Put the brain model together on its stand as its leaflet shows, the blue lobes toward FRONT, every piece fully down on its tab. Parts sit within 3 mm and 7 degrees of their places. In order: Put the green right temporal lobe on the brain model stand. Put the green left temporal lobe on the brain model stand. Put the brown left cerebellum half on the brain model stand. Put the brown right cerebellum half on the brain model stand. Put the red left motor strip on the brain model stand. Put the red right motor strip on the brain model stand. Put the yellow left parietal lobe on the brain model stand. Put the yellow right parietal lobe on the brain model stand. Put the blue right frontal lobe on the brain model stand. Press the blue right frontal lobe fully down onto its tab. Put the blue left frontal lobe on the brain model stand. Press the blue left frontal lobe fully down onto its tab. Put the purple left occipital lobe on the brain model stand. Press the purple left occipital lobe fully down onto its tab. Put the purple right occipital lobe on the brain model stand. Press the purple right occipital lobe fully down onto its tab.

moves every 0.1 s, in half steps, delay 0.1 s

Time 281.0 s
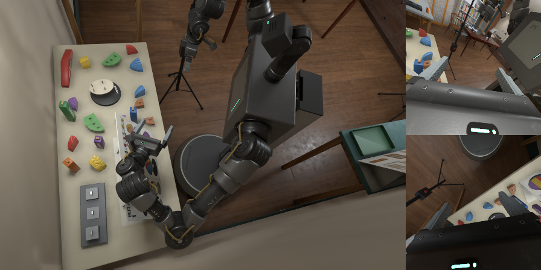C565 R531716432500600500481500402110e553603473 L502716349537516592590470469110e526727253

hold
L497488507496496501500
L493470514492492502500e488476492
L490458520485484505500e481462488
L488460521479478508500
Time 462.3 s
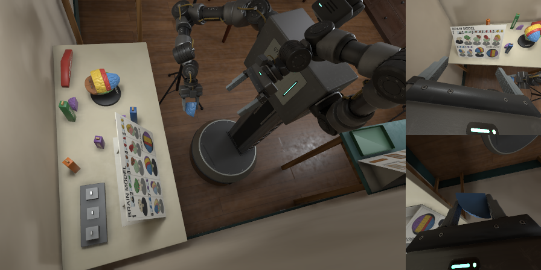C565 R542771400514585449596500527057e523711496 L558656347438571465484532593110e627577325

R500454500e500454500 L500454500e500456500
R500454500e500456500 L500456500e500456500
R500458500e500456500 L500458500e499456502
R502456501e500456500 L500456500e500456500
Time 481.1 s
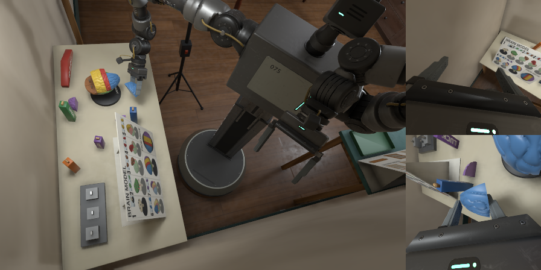C565 R471763409491575435444550566056e471649454 L574634288463571439440532573110e643552303

R498530489509476532500
R498530489509476532500
R500530488508476531500
R498530489508476531500
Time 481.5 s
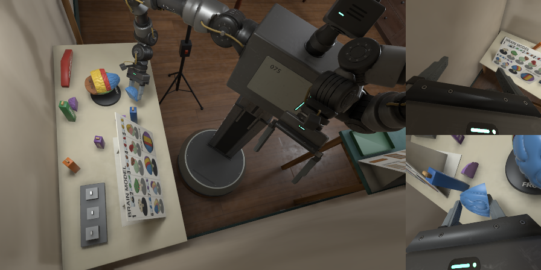C565 R471769407486576437426534558056e471654452 L574634288463571439440532573110e643552303

R499530491510476531500
R499530491510476531500
R499530491510476531500
R500530493511478529500
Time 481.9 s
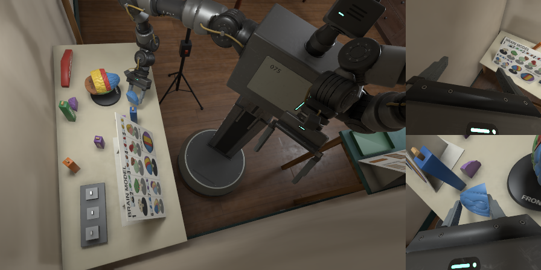C565 R470776405480576439411511543056e471662449 L574634288463571439440532573110e643552303

R500530496509482522500
R500528496507488515500
R501526497
R502520499
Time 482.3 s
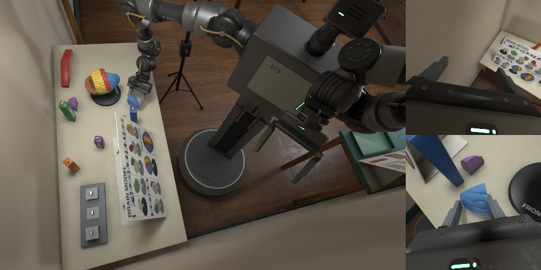C565 R470782404476577440406498535056e472668447 L574634288463571439440532573110e643552303

R501510502500500500500
R500504500
R500500500
hold
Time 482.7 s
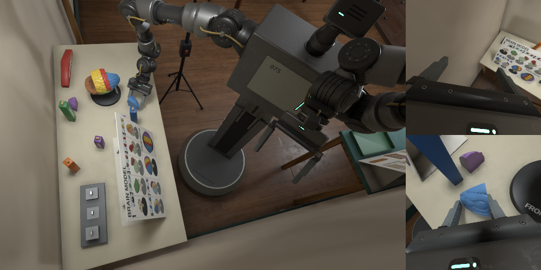C565 R470783404476577440406498535056e473670446 L574634288463571439440532573110e643552303

hold
R500508500
R500514500
R500514500
R500508500
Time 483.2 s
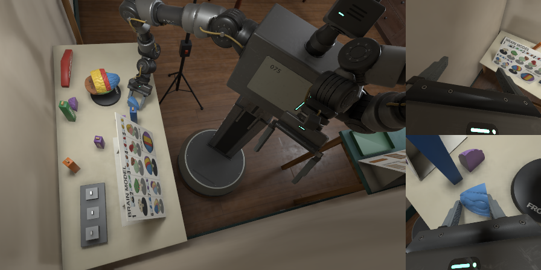C565 R470785405476577440406498535056e473672446 L574634288463571439440532573110e643552303

R502508499
R503510501
R501508502
hold
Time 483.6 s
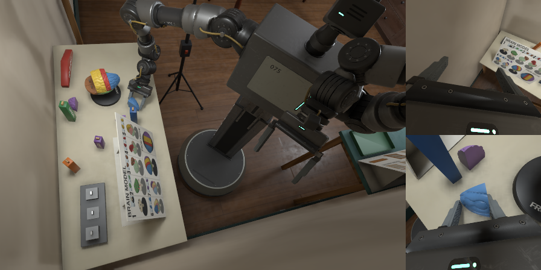C565 R470787405476577440406498535056e473674445 L574634288463571439440532573110e643552303

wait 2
R502500499500500500515
R500498500
R501488502
R502476506
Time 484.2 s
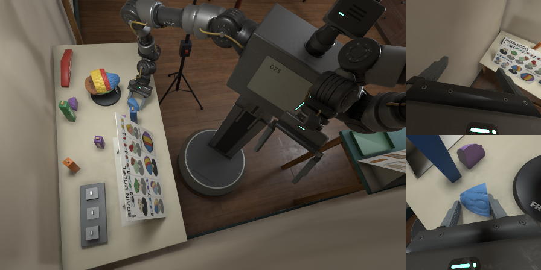C565 R470787405476577440406498535067e474674445 L574634288463571439440532573110e643552303

R504468510
R505460511
R506446513
R505436516
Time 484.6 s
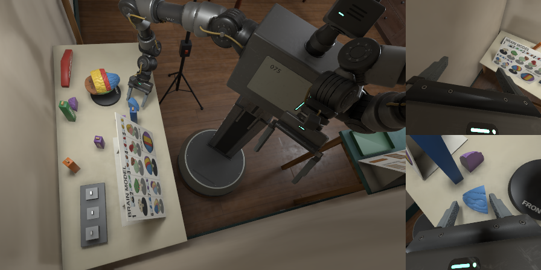C565 R471779407476577441406498535071e472665448 L574634288463571439440532573110e643552303

R506444513
R504460510
R503478505
hold
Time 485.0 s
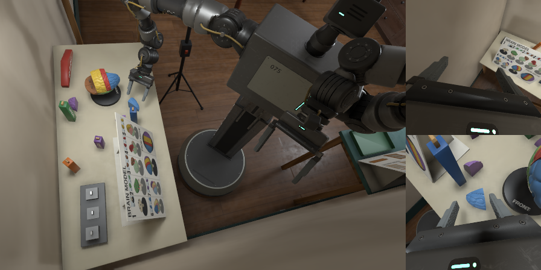C565 R472770409476577441406498535071e472658451 L575634288463571439440532573110e643552303

hold
R500500500
hold
hold
R495496489508500497500
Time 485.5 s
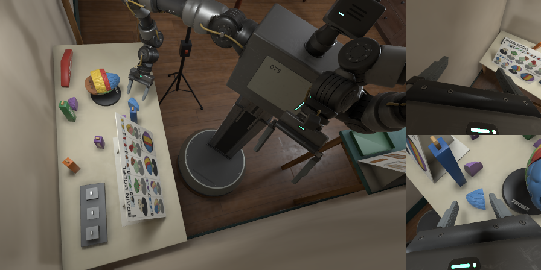C565 R472770409476577440406498535071e472657452 L574634288463571439440532573110e643552303

R490494480518500491500
R488492477526500486500
R493494481533498481500
R494494483537498479500
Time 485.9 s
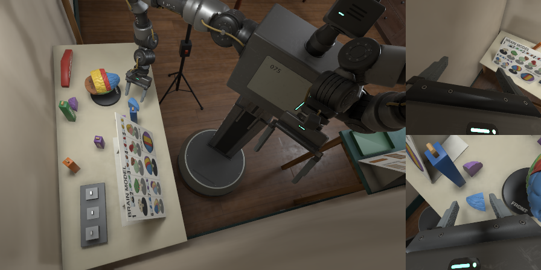C565 R470769405483587453406501535071e471648453 L574634288463571439440532573110e643552303

R493492485538498481500
R493492488538500481500
R494492487539500480500
R491494486539500480500
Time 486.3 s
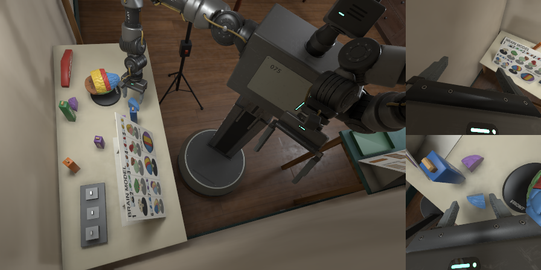C565 R469768403494596473406504535071e470645452 L575634288463570439440532573110e643552303

R490496485538498481500
R494500487539500483500
R496506490535500485500
R500512496526500488500
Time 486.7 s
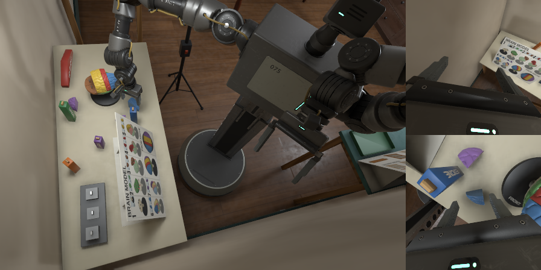C565 R467767400507600501407506536071e466653441 L574634288463571439440532573110e643552303

R502518503515500493500
R503514505
R504508502
R503502501
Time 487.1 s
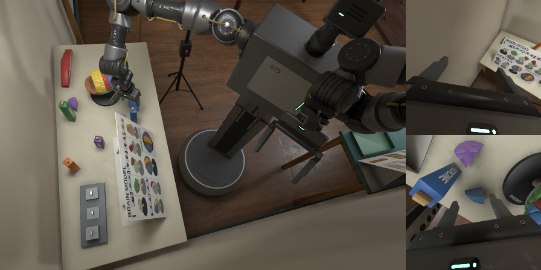C565 R467770401510599508407507536071e465656437 L574634288463571439440532573110e643552303

hold
hold
hold
hold
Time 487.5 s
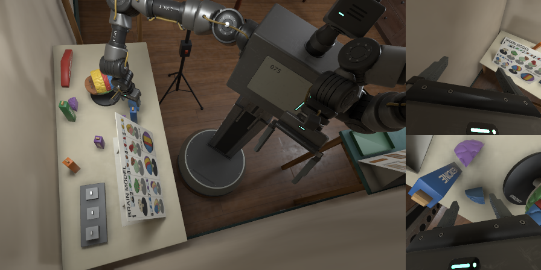C565 R468770401510599508407507536071e465656437 L574634288463571439440532573110e643552303

hold
R503518505
R505536508
R507550512
R507550512
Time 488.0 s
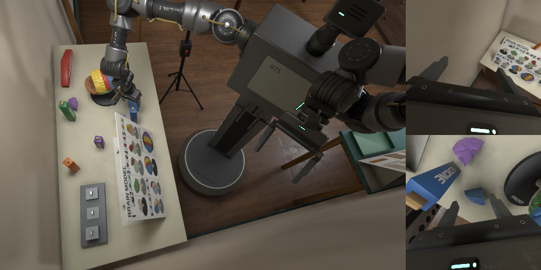C565 R468775402510599508407507536071e465659436 L575634288463571439440532573110e643552303

R507542512
R505532508
R503522505500500500500
R505516504
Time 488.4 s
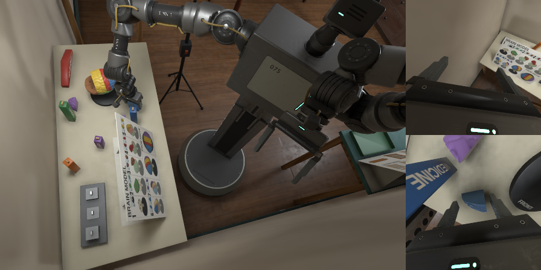C565 R469783404510599508407507536071e465664434 L574634288463571439440532573110e643552303

R502510503
hold
hold
hold
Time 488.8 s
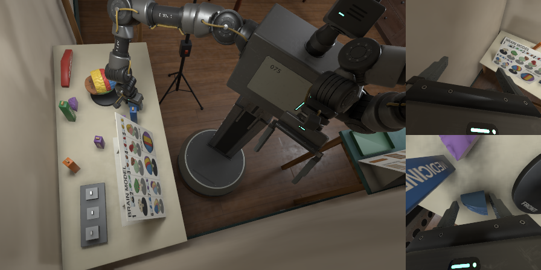C565 R470784404510599508407507536071e466664434 L574634288463571439440532573110e643552303

R500498500500500500497
hold
hold
hold
R500500500500500500497
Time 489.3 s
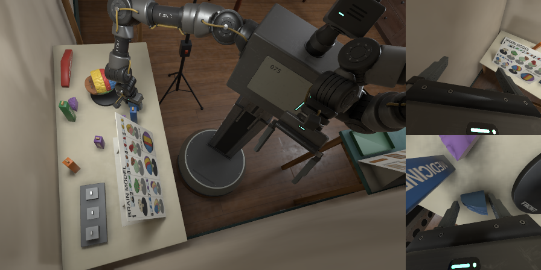C565 R470784404510599508407507536068e466664434 L574634288463571439440532573110e643552303

hold
R500500500500500500497
hold
R502500499500500500497
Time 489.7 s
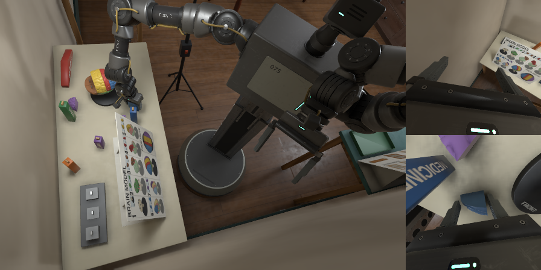C565 R470784404511599508407507536062e466664434 L574634288463571439440532573110e643552303

hold
R500500500500500500497
hold
R500498500500500500497
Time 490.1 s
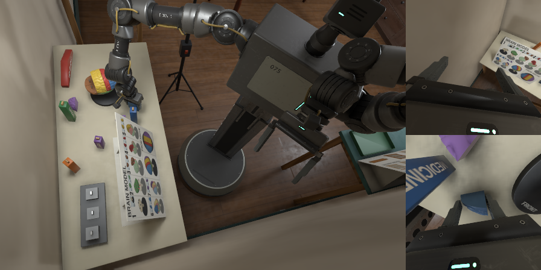C565 R470784404511599508407507536055e466664434 L574634288463571439440532573110e643552303

hold
R500498500500500500497
R500500500
hold
R502500499500500500497
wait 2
R498468501498498501500
R498434504498492504500
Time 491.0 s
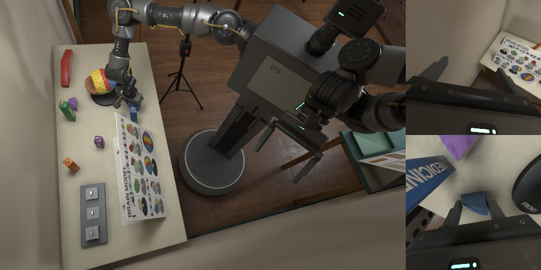C565 R470784404511599508407507536054e465663435 L574634288463571439440532573110e643552303

R490408511494482509500
R487398517491472513500
R483392522490468514500
R481394526490466514500
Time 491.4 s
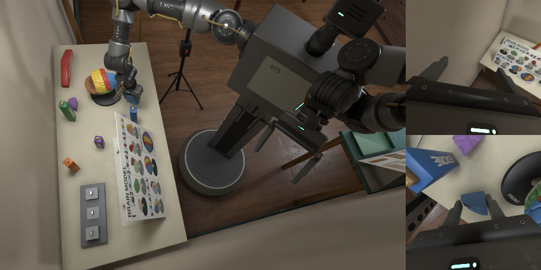C565 R468766406503600504403502522054e467648447 L574634288463571439440532573110e643552303

R477398531491466515500
R471404537492466517500e545420571
R464414551493468516500e555426572
R457430567493468516500e561430570 Le500500500
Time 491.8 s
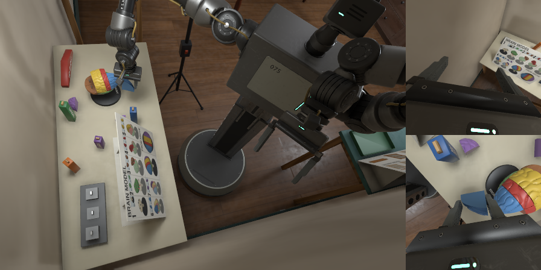C565 R462746413492600497400492499054e476631461 L574634288463571439440532573110e644553303

R450454581495466518500e559438560
R446480586496468519500e550452546
R449504580497470518500e536474531
R455520564498474515500
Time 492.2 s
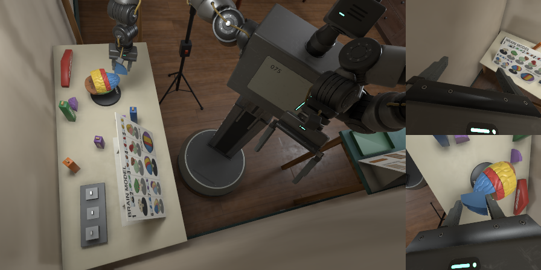C565 R452738429481598491405480478054e486622471 L575634288463571439440532573110e644553303

R471540540498478515500
R484554515499480513500
R490558492500482512500
R491552478499486510500
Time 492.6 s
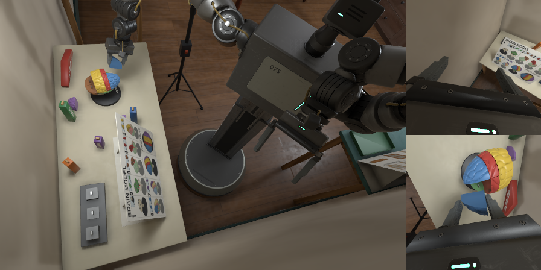C565 R447745436475596486411471465054e485624470 L574634288463571439440532573110e644553303

R492538476
R495524484
R497510492501500502500
R501504494
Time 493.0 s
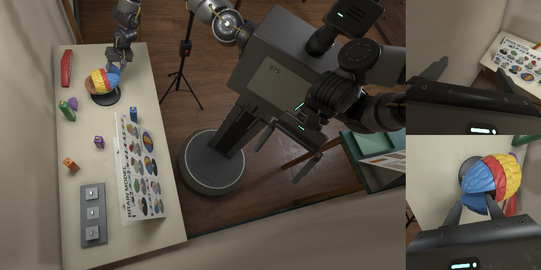C565 R445754432471595484414468460054e480631466 L574634288463571439440532573110e644553303

hold
hold
R500498500
hold
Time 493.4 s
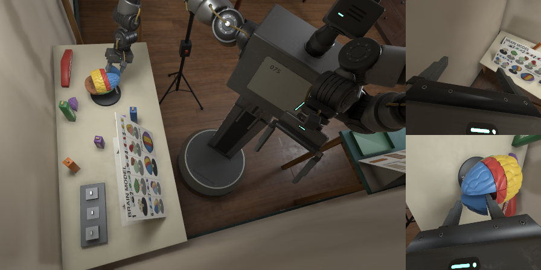C565 R445754431471594485415467460054e479631465 L574634288463571439440532573110e644553303

hold
hold
R500502496
R496504490
R495504492
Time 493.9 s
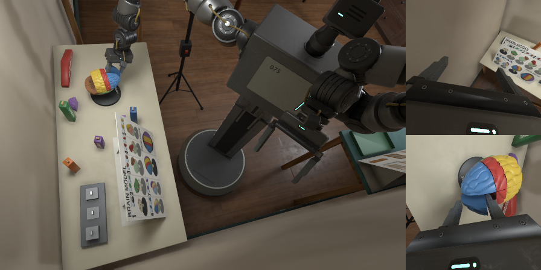C565 R445754431471594485415467460054e479631465 L574634288463571439440532573110e644553303

R497502495
R499506498
R502510499
R500508500
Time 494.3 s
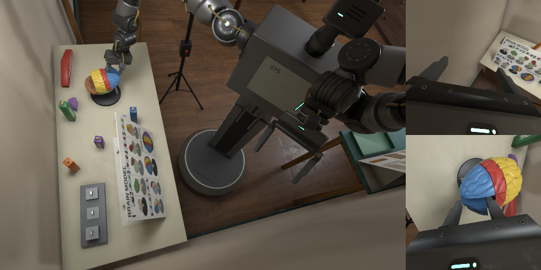C565 R444756430471594485415467460054e478633464 L574634288463571439440532573110e644553303

hold
hold
R500500500
R501502502
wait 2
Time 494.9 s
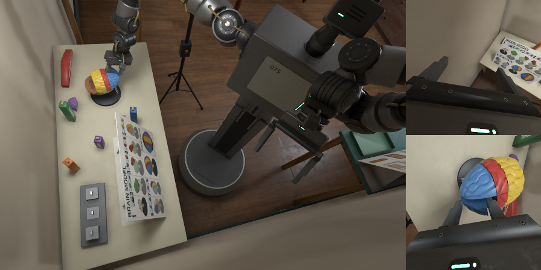C565 R444756430471594485415467460054e478633464 L574634288463571439440532573110e644553303

hold
R500500500500500500504
R500498500
R499488506498500504500
R497474511495500510500
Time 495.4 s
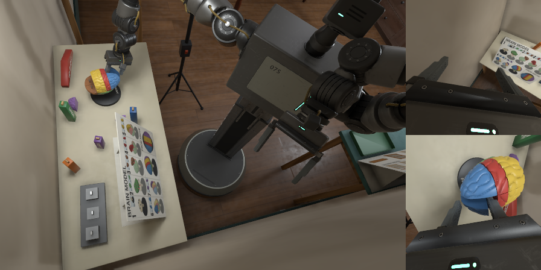C565 R444756430471594485415467460058e478633464 L574634288463571439440532573110e644553303

R493464516492500517500
R491462515490502518500
R487474506494502513500
R485488495
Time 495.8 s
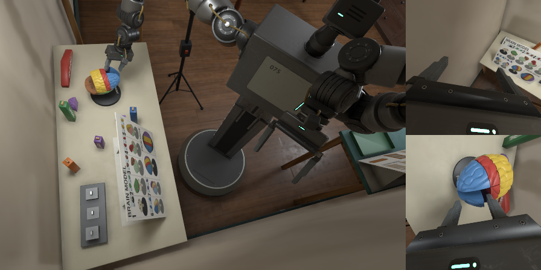C565 R443751433462591481418458462058e482629468 L574634288463571439440532573110e644553303

R484498486
R484500486
R487500487
R489500490
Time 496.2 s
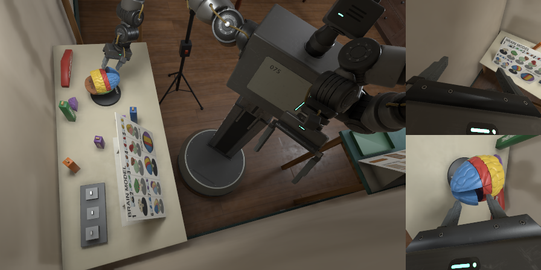C565 R440749431460590480419455462058e481629467 L574634288463571439440532573110e644553303

R491500494
Re503504505
R504498502
R508492505
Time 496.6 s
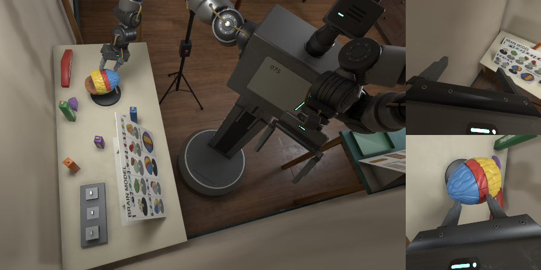C565 R439749430460589480419455462058e481630467 L574634288463571439440532573110e644553303

R509480506
R506466506
R505464504
R504468502
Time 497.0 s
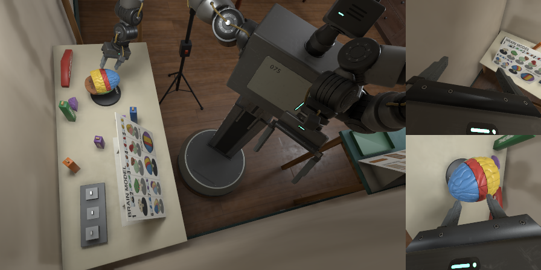C565 R440746431460589480419455462058e484627470 L574634288463571439440532573110e643552303

R503480501
hold
R500498500
hold
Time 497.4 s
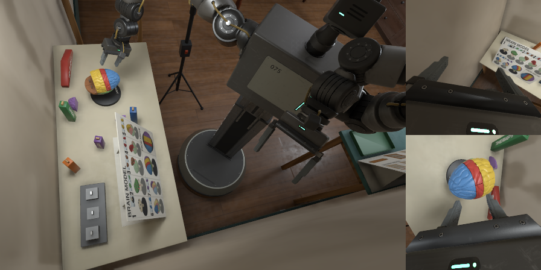C565 R440741431460589480419455462058e486624471 L575634288463571439440532573110e643552303

hold
hold
R510500470497500495500
R517500437493502488503
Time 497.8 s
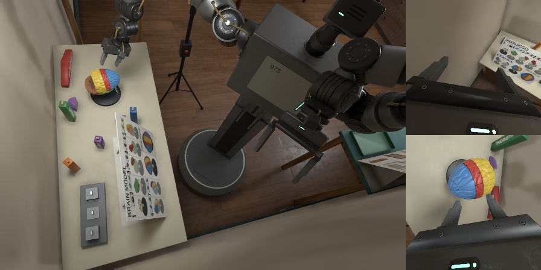C565 R440741431460590480419455463058e486624471 L574634288463571439440532573110e643552303

R525502409489506479500
R528504395486508474503
R532512393485508472500
R533524394486508471500
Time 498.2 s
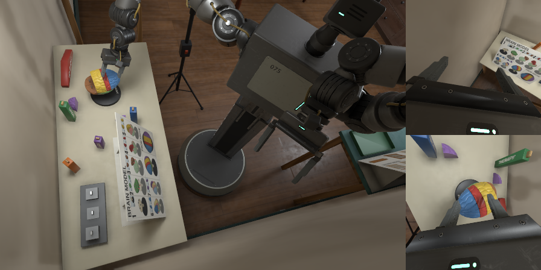C565 R445742413472592473412465469062e482627468 L574634288463571439440532573110e643552303

R529542404486508471500
R527560412488508470504
R522576427488508470500
R520586438488508470500
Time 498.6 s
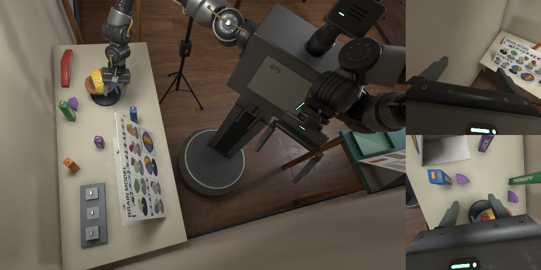C565 R451751394490594466404482477066e473637458 L575634288463571439440532573110e643552303

R517584452490506473500
R514574463492504476500
R511554479495504484500
R505538490497502492500
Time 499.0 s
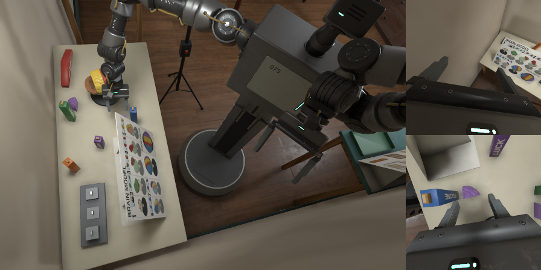C565 R454768385506592460402499482066e466652444 L574634288463571439440532573110e643552303

R502520496
R502508499
hold
R500500500
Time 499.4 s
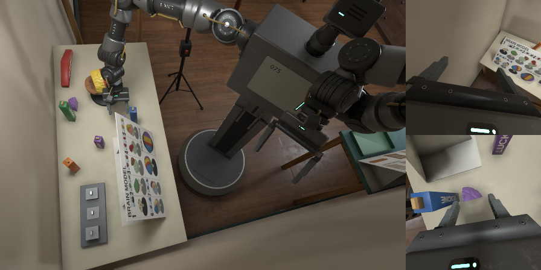C565 R455771384507591460402500482066e466654442 L574634288463571439440532573110e643552303

hold
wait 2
R502520496
R503542493500498500500
R505558492e494540464
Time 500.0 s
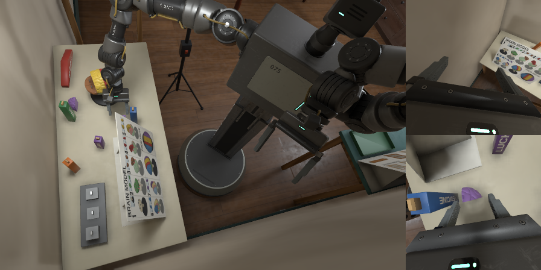C565 R455774384507591460402500482066e466655441 L575634288463571439440532573110e643552303

R502556492500498500500
R502548492500498500500
R502538496
R502526496
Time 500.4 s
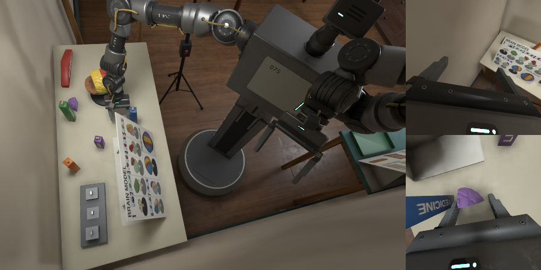C565 R455784383508591460402500480066e465663435 L574634288463571439440532573110e644553303

R502518499
R502512499
hold
hold
